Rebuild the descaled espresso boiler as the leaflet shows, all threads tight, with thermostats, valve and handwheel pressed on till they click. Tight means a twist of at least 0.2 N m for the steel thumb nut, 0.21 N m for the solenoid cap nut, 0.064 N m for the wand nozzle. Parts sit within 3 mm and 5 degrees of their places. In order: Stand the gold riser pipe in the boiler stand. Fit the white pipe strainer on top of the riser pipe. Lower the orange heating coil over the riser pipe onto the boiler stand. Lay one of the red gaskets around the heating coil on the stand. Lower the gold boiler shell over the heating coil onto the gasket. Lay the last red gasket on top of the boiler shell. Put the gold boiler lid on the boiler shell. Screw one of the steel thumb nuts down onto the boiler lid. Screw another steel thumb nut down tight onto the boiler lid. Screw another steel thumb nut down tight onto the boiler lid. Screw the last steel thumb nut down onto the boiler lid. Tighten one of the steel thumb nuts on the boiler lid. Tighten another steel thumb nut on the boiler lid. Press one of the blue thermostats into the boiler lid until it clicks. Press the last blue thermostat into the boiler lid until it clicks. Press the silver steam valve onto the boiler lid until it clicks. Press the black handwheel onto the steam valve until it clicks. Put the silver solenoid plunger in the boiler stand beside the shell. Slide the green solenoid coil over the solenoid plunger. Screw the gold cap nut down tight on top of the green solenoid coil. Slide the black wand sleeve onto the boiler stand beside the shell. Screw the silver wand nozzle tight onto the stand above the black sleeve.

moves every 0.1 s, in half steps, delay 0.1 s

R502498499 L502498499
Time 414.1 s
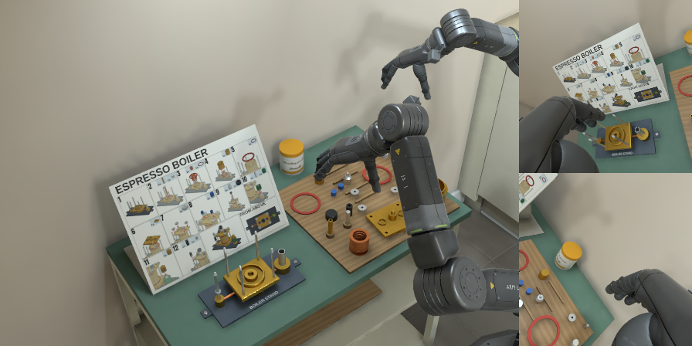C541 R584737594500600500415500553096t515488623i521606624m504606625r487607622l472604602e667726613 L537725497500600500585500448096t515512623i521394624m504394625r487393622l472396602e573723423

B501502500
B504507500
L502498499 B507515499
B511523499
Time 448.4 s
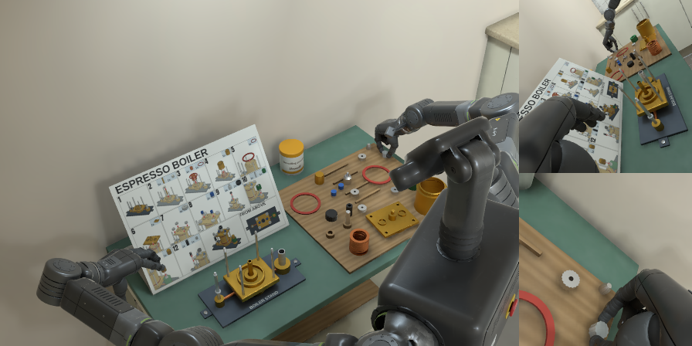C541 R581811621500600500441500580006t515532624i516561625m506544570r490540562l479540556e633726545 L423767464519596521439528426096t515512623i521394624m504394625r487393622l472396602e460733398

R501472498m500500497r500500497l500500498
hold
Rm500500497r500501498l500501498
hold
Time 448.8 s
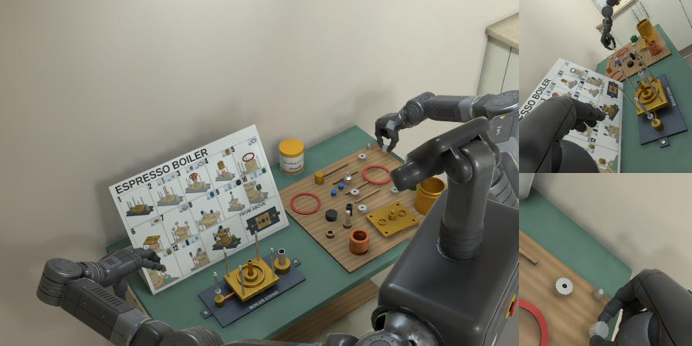C541 R580806621500600500441500580006t515532624i516561625m507544567r490540559l479540554e635724544 L423767464519596521439528426096t515512623i521394624m504394625r487393622l472396602e460733398

hold
R489492482m500501498r499501498l500501498
R474486465
R454478444
R440476427r500502499
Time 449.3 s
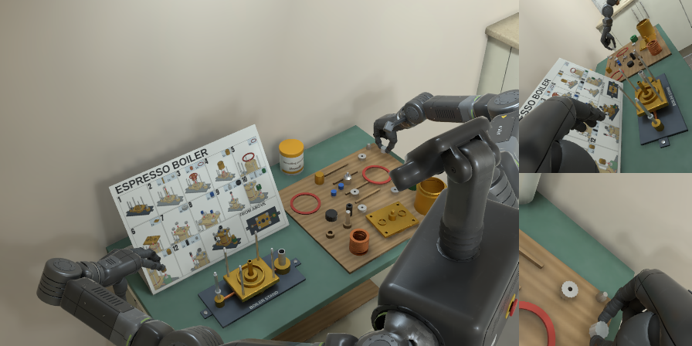C541 R578805619500600500441500580006t515532624i516561625m507545563r490541556l478542551e636723544 L423767464519596521439528426096t515512623i521394624m504394625r487393622l472396602e460733398

R431470415
R429470411
R428468413
R428470413
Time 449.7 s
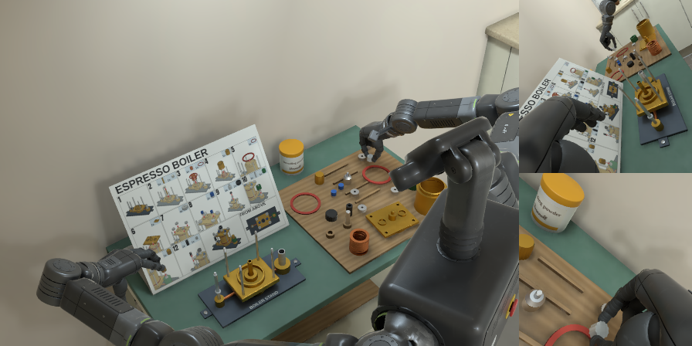C541 R565800603500600500440500580006t515532624i516561625m507545563r490543555l478542551e639720542 L423767464519596521439528426096t515512623i521394624m504394625r487393622l472396602e460733398

R425470409
R427472410
R427470410
R429470411
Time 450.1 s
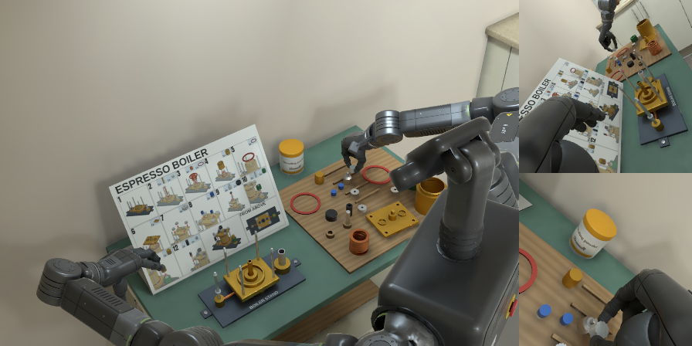C541 R549795585500600500441499580006t515532624i516561625m507545563r490543555l478542551e637722544 L423767464519596521439528426096t515512623i521394624m504394625r487393622l472396602e460733398

R428470413e454512520
R426470412e444516521
R427468410e435520521
R428470408498498499500e423524518
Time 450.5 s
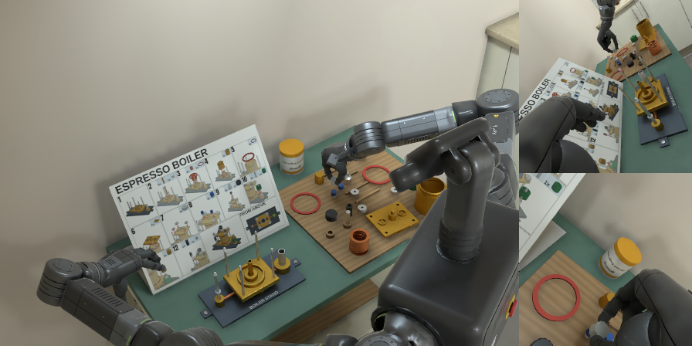C541 R534789567499600500441499580006t515532624i516561625m507545563r490543555l478542551e627725547 L423767464519596521439528426096t515512623i521394624m504394625r487393622l472396602e460733398

R429472411e417522517
R428470413e405520513
R429472411e401518508
R428470413t502507499e395516502
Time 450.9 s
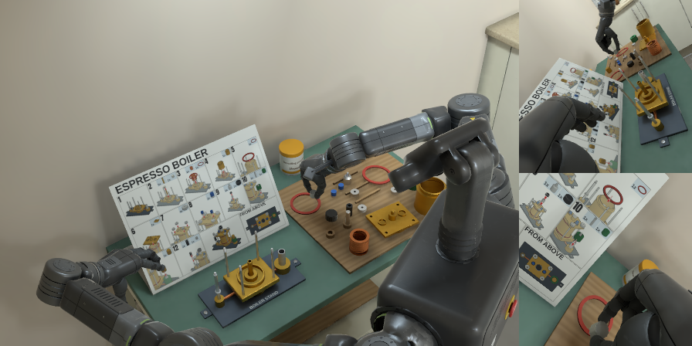C541 R519783549500600500440500580006t515532624i516561625m507545563r490543555l478542551e611729551 L423767464519596521439528426096t515512623i521394624m504394625r487393622l472396602e460733398

R429470411e387512496
R427470410
R429470411
R429472411
